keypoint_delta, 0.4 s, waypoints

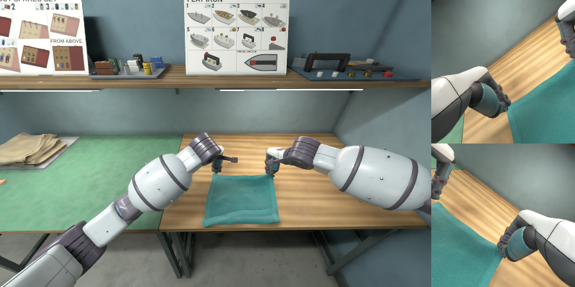R 249 548 514, 0 100 5, -7 -5 100, 0, tips 20 53 152, 30 63 155, 6 58 153. L 6 547 529, 1 100 5, -14 5 -99, 0, tips 20 -50 153, 34 -56 153, 6 -57 153. Base. Head 0 37. Camera 1402, 0 60 80, 100 0 0

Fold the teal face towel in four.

R501497500499501500499501500t503519492i499484493m500496498 L501497498499501498500500507t501499500i496492501m500493501 B500500500
